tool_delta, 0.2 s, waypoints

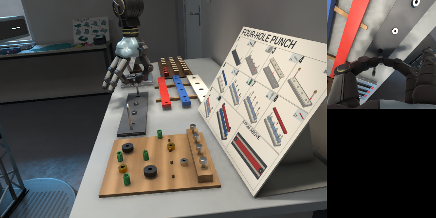R -134 289 927, -4 100 -3, -84 -5 -55, 10, tips 0 -19 158, 30 111 168, 0 14 160, -30 111 168. Base. Camera 360, -3 40 91, 100 8 0

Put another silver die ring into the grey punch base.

R501499512500500500490t500502499i500500500m500497499r500500500 B500500500
